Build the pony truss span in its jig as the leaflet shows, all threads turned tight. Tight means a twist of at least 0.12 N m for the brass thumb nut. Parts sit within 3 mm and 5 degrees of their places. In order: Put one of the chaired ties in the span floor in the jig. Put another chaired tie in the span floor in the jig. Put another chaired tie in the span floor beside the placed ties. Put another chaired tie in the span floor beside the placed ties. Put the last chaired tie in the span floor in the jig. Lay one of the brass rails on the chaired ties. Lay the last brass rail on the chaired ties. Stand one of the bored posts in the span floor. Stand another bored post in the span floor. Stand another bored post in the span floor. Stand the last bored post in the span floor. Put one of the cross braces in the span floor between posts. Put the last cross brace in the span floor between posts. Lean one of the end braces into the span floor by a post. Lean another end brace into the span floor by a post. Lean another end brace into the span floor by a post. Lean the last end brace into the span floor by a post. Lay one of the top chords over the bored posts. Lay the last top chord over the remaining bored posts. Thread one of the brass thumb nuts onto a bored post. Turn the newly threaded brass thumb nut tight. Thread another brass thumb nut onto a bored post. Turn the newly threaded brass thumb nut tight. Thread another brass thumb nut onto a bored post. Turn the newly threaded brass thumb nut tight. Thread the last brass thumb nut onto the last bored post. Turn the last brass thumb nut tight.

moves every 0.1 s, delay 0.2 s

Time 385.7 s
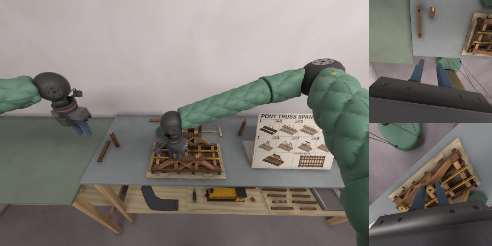C543 R488647344500600500403500525025e608552356 L397614350500600500598500482032e308545260 E501543

R501499499500445500500
R501498498500445500500e493490502
R501498499500444500500
R501499499500445500500
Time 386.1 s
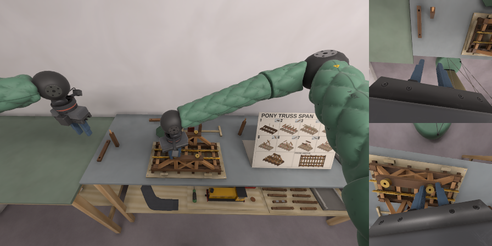C543 R489646344500600500415500447025e606546356 L397612350500600500598500482032e308545260 E501543

R501500498500444500500e492492502
R501498499500444500500
R501498499500444500500
R501499499500444500500e493495501
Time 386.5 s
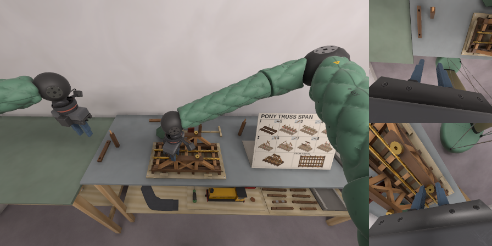C543 R489647344500600500480500402025e604543356 L397614350500600500598500482032e308545260 E501543

R501499499500444500500
R501499499500444500500e493493501
R501498499500443500500
R501498499501444500500e493493502
